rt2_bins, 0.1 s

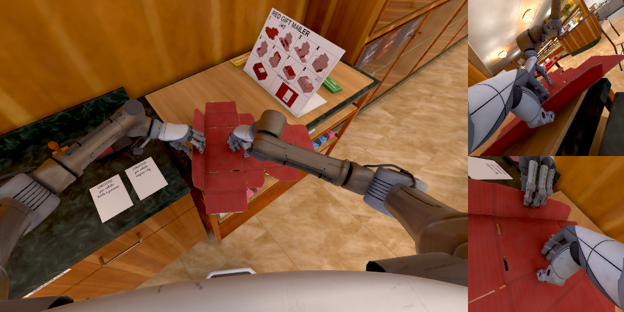R 595 -79 33, -4 -4 -100, 76 65 -5, 35, tips 15 26 134, 25 80 136, 7 74 137, -11 74 131. L 598 89 60, -1 -44 -90, 12 89 -44, 23, tips 15 -31 134, 25 -70 135, 7 -70 135, -11 -70 131. Base. Head -6 56. Camera 126 -5 711, 55 -5 -83, -10 -100 0

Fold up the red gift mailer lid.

0 128 128 136 128 128 128 177 128 128 128 127 124 127 128 128 128 128 128 128 128 127 128 128 128 128 216 128 126 128 128 129 128 128 130 128 128 130 128 128 128 128 128 128
